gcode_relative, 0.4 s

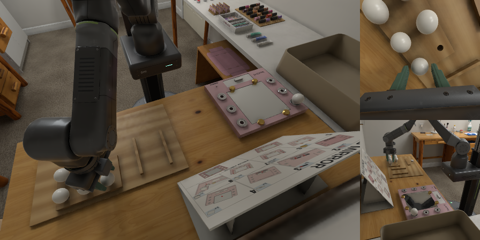R 632 -292 68, 0 0 -100, -86 52 0, 48. Base. Camera 858 -136 553, -56 19 -81, 36 93 -3

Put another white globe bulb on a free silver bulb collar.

G91 G1 X0.0 Y-0.1 Z-14.5
